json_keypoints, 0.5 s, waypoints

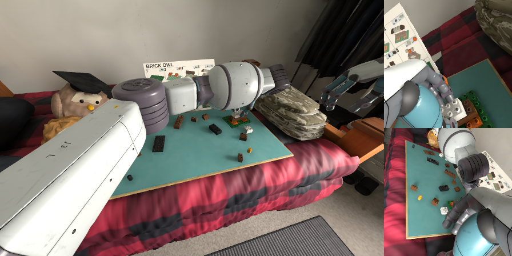R 548 -578 244, -1 0 -100, 50 87 -1, 45, tips 21 25 153, 34 91 155, 9 91 155. L 780 -355 80, 2 1 -100, -97 -26 -2, 25, tips 21 -36 153, 34 -81 154, 9 -82 154. Camera 261 -13 482, 73 -12 -67, -16 -99 0
{"right": {"points": [549.2, -577.9, 364.2, 532.1, -606.6, 244.4, 564.5, -549.9, 244.0], "thumb": [21.3, 25.4, 153.1], "index": [33.6, 91.0, 154.9], "middle": [8.7, 91.2, 154.5]}, "left": {"points": [777.1, -356.8, 200.4, 758.0, -361.1, 79.9, 801.4, -349.4, 81.0], "thumb": [20.8, -36.1, 152.5], "index": [34.3, -81.3, 154.4], "middle": [8.8, -81.7, 154.2]}}

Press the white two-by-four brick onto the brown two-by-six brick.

{"right": {"points": [550.5, -578.3, 363.3, 533.2, -607.2, 243.5, 565.8, -550.0, 243.1], "thumb": [21.4, 25.2, 153.1], "index": [33.6, 90.9, 154.9], "middle": [8.7, 92.1, 155.1]}, "left": {"points": [777.4, -357.0, 180.8, 765.2, -359.1, 60.5, 794.1, -351.3, 61.1], "thumb": [25.0, -69.4, 140.0], "index": [31.7, -63.5, 148.6], "middle": [7.8, -64.9, 147.8]}}
